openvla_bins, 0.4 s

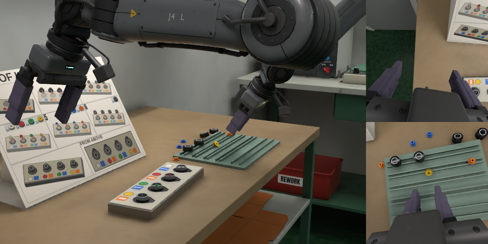R 144 13 1388, -48 74 47, 49 -22 85, 30. L -250 -13 875, -43 84 32, 58 -2 82, 94. Base. Camera 430, 0 -97 -24

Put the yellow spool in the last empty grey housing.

106 144 151 151 119 164 81 128 128 128 128 128 128 255 128 128 128
